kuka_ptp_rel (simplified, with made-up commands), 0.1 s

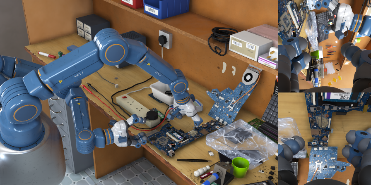R joints 6 56 -18 74 9 26 -114, 644 -308 901, 37 5 -93, -1 100 5, 62, tips 0 -43 113, 15 42 115, -15 42 115. L joints 0 118 50 95 153 95 -76, 437 -262 911, 95 -30 0, 0 1 100, 51, tips 0 38 116, 15 -36 117, -15 -36 117. Torso joints 220. Camera -287 -1274 1800, 50 70 -50, 81 -59 -2

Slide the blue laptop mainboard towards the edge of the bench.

R: PTP_REL {A1 -0.01, A2 -0.06, A3 -0.02, A4 -0.10, A5 0.01, A6 0.16, A7 0.00}
R: GRIP(62.4)
L: PTP_REL {A1 -0.04, A2 0.01, A3 0.15, A4 0.10, A5 0.01, A6 0.06, A7 -0.19}
L: GRIP(51.8)
SET_torso({t1 -10.4})
